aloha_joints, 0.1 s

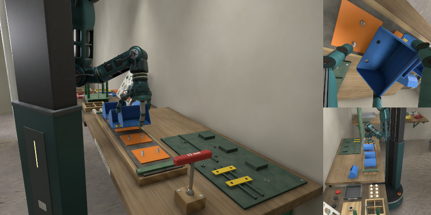R joints 73 -12 130 -15 -105 -132, 153 -190 985, 22 28 -94, 55 76 35, 129, tips 0 -62 157, 68 39 154, -68 39 154. Torso joints 842. Base. Camera -544 -682 1242, 85 45 -26, 48 -88 4
[1.275, -0.214, 2.268, -0.268, -1.826, -2.313, 0.88, 0.000, -0.062, 0.157, 0.068, 0.039, 0.154, -0.068, 0.039, 0.154, 0.842, 0.000, 0.000, 0.000]

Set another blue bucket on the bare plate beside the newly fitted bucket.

[1.274, -0.231, 2.218, -0.275, -1.762, -2.319, 0.77, 0.000, -0.062, 0.157, 0.047, 0.026, 0.159, -0.046, 0.026, 0.159, 0.842, 0.000, 0.000, 0.000]
